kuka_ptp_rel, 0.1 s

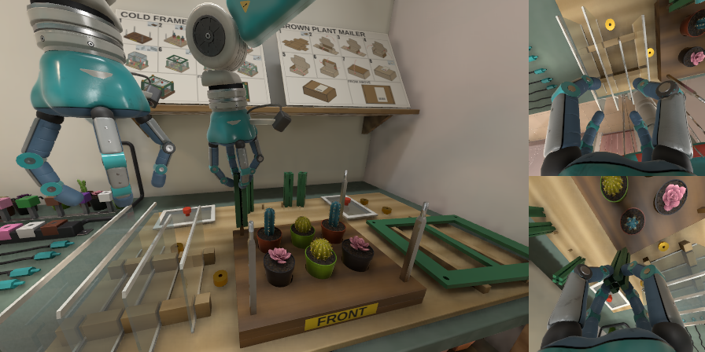R joints 118 24 -114 83 -62 62 147, 493 -48 1005, 13 -10 -99, -19 97 -13, 18, tips 0 -16 122, 17 0 123, 0 16 122, -15 0 123. L joints 100 46 -83 110 -76 81 21, 392 98 1040, 0 0 -100, 48 -88 0, 61, tips 0 38 123, 37 0 123, 0 -37 123, -37 0 123. Torso joints 470. Base. Camera 168 -21 1110, 93 -22 -29, -23 -97 0

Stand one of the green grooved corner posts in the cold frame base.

R: PTP_REL {A1 -0.51, A2 -0.33, A3 -0.32, A4 0.04, A5 -0.45, A6 -0.62, A7 0.36}
R: GRIP(3.5)
L: GRIP(61.8)
